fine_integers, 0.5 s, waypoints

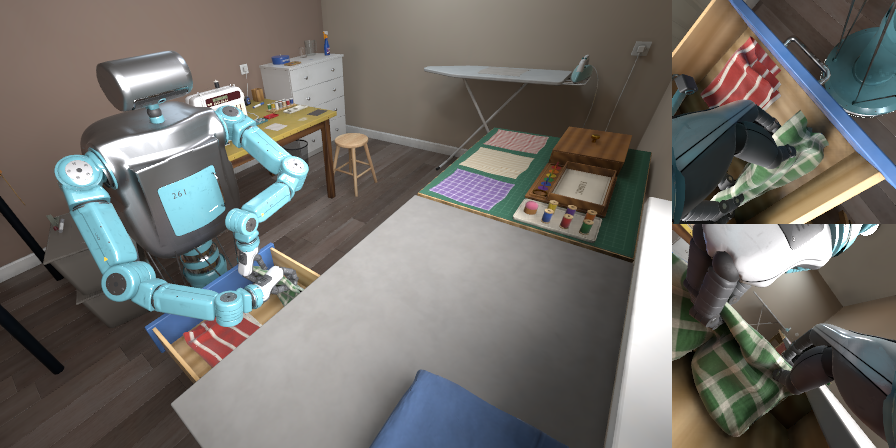R 533 21 751, 9 60 -79, -8 80 60, 0, tips 16 43 122, 20 58 125, 4 57 124. L 410 20 750, -1 60 -80, -1 80 60, 0, tips 16 -42 123, 20 -57 126, 3 -56 124. Base. Camera 1109 -402 1461, -53 61 -58, 78 62 -7
53324,2087,75086,-665,28695,9618,0,1638,4344,12176,2022,5758,12487,437,5700,12437,41024,2021,75004,153,-29730,-9992,0,1643,-4232,12303,2041,-5746,12561,256,-5567,12431,0,0,0

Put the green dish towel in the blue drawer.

53339,-2084,72687,-852,28488,9206,0,2014,7496,10337,1983,3227,11211,428,4537,11876,41027,-2131,72615,46,-29829,-9735,0,2079,-7758,10169,1918,-2973,11148,433,-4412,11831,1,8,0
